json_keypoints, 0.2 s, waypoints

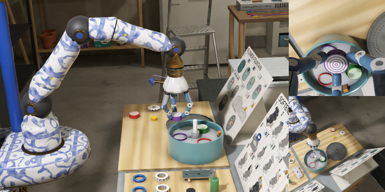R 561 -46 156, -1 1 -100, 83 56 0, 38, tips 0 -28 147, 23 13 146, -24 14 147. Base. Camera 375 -1635 879, 4 93 -38, 100 -7 -5
{"arm": {"points": [561.6, -47.1, 275.8, 536.8, -62.2, 155.8, 585.1, -29.4, 155.8], "thumb": [0.0, -27.5, 146.7], "index": [22.6, 13.3, 146.1], "middle": [-24.2, 13.7, 146.7]}, "base": [0.0, 0.0, 0.000]}

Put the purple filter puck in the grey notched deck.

{"arm": {"points": [571.2, -73.1, 277.8, 553.8, -85.7, 157.8, 588.6, -59.4, 157.9], "thumb": [0.0, -15.6, 142.4], "index": [10.0, 6.4, 140.5], "middle": [-9.1, 4.2, 139.8]}, "base": [0.0, -0.1, 0.001]}
